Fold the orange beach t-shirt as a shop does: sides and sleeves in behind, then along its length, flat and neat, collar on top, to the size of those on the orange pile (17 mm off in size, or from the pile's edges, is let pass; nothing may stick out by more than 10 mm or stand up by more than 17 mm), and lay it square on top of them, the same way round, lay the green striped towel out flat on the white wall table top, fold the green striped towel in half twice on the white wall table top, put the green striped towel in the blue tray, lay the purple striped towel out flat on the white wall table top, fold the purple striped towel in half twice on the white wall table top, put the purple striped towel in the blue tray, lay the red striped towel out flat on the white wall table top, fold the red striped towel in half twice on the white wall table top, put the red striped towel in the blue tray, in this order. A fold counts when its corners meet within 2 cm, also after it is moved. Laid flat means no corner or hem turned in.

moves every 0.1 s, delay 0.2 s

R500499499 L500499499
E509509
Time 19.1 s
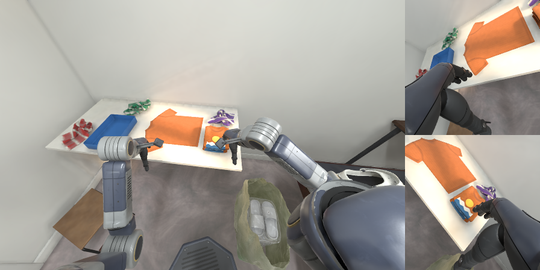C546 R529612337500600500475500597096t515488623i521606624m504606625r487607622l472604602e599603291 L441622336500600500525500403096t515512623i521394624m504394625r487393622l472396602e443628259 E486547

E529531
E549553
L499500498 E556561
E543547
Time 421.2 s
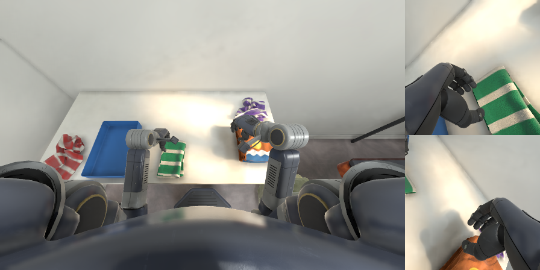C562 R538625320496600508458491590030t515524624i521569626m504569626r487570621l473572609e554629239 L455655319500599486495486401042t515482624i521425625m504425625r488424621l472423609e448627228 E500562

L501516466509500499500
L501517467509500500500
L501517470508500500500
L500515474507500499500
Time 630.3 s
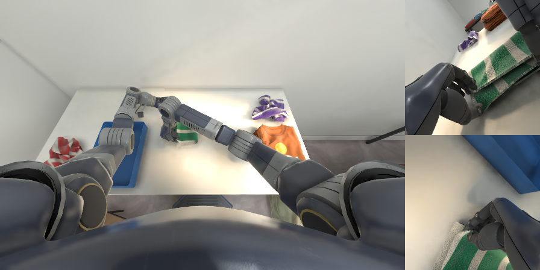C562 R468657330542591502410542495000t511542624i522554627m504560628r488578622l473583609e538607299 L463659372540592503409540494028t517473624i521431625m504431625r487430622l472429609e429603301 E500562

R501500499 Lt497507501
L501501500
L501499499t497507501
L501496499
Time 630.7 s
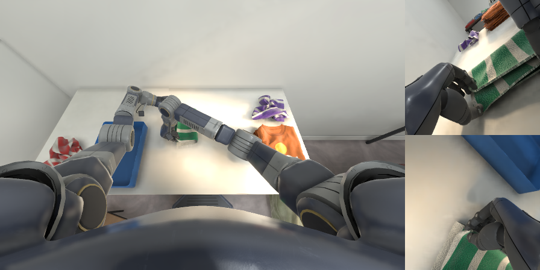C562 R468657331542591503410542495000t511542624i522554627m504560628r488578622l473583609e538607300 L463659374540592503409540495028t516474624i521431625m504431626r487430622l472429609e430601303 E500562

L499493499t497506501m500500499
L498492498
L499493498t500500501
L501496499t502496500
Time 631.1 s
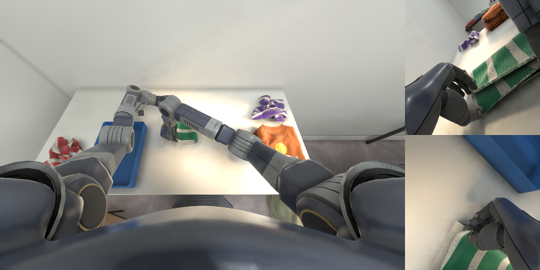C562 R468657331542591503410542495000t511542624i522554627m504560628r488578622l473583609e538607299 L463658373540592503408540494034t514479625i521431625m504431625r487430622l472429609e430603302 E500562

Lt502495499m501500500
hold
hold
R501499498 L500497498500499502500
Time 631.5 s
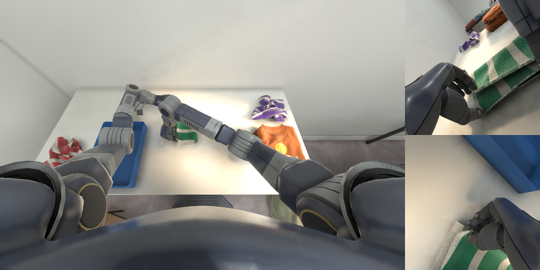C562 R468657330542591503410542495000t511542624i522554627m504560628r488578622l473583609e538607299 L463656373540592503409540494031t514477625i521431625m504431625r487430622l472429609e429603301 E500562

R501499497 L500495497500499504500
R501498496 L501495495500500506500m500500501
R502499495 L501495494500500507500
R502499495 L500496493500499507500
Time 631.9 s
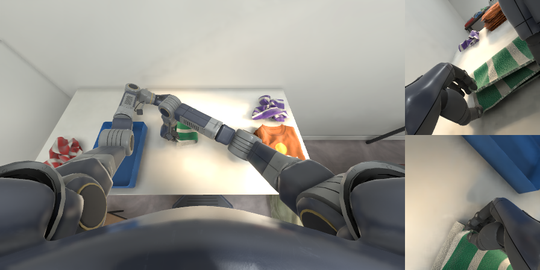C562 R468657330542591503410542495000t511542624i522554627m504560628r488578622l473583609e538607299 L463656373537593503408538494030t515476624i521431625m504431625r487430622l472429609e429605299 E500562

R502500495 L500498492500499507500
R502500496 L501501492499500506500
R502501496 L501503493499500505500
L500504494500500503500
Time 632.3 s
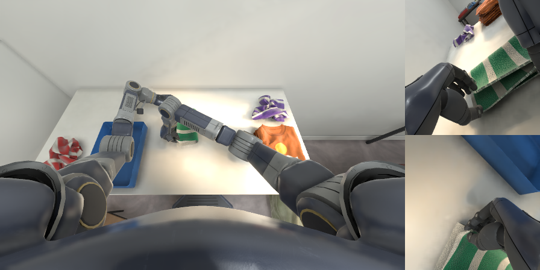C562 R468657329542591502410542495000t511542624i522554627m504560628r488578622l473583609e539607298 L462655370527596503404528493030t515476624i521431625m504431626r487430622l472429609e428609295 E500562

R501501498 L500503495500500502500i500501500
Lm501500499
hold
hold
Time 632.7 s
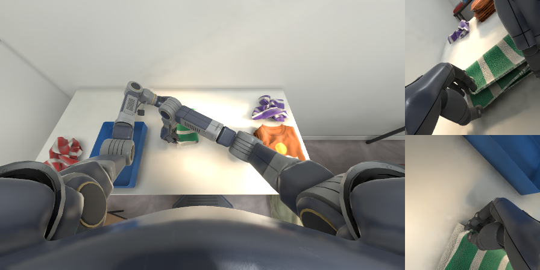C562 R468657328542591502410542495000t512542624i522554627m504559628r488578622l473583609e539608298 L462656368522597502403522493030t515476624i521431625m504431626r487430622l472429609e428610293 E500562

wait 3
Li500500499
hold
hold
Lm500500501
Li500500501
hold
Lt498515500m499508501r499508501l499509501
Lt498517500m500514494r500515495l501513498
Li500499500m500515494r501514495l502513498
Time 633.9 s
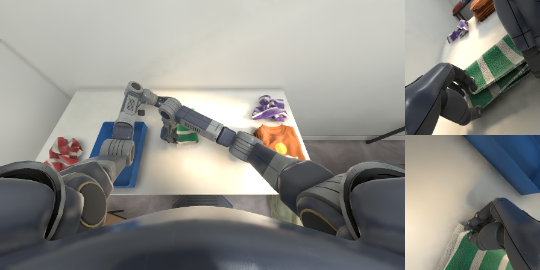C562 R468657328542591502410542495000t512542624i522554627m504559628r488578622l473583609e539608298 L462657368522598502403522493030t514476624i521431626m504431626r487431622l472429609e428610293 E500562

Lm501514493r502514494l504512496
Lm501513492r502513493l504511495
Lt500501500m501512491r501513492l504511495
Lm500510492r501512491l504510494
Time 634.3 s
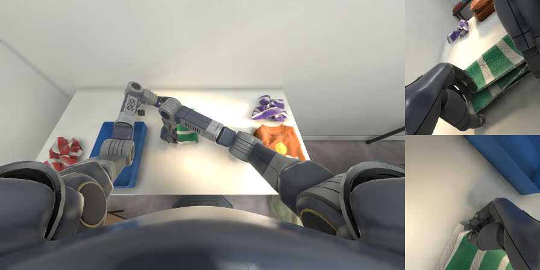C562 R468657328542591502410542495000t512542624i522554627m504559628r488579622l473583609e539608298 L462657368522598502403522493037t512492624i521431625m504449619r488450616l475447606e428610293 E500562

Lm500507493r502510491l504510493
Lm500504494r502507492l504507494
Lr500504494l503504495
Lr500502495l502502496
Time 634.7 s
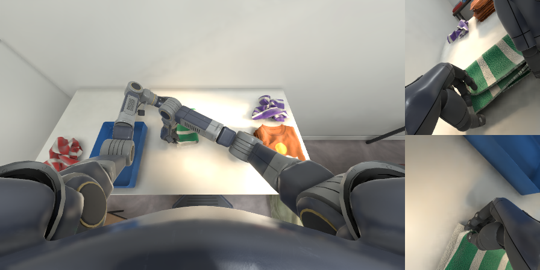C562 R468657328542591502410542495000t512542624i522554627m504559628r488578622l473583609e539608298 L462657368522598502403522493031t512493624i521431626m505462608r490465604l479460598e428610293 E500562

Lr500501495l502502496
Lr500501495l502502496
Rt504491500i498505498m500500497r499485501l500482500 L500499499r500501495l502502496
Rt505480500i498514498m501510497r500490500l499490501 L499498500r500500495l502501496
Rt505477500i497522498m501512497l500494499 L497498501r500500496l502501496
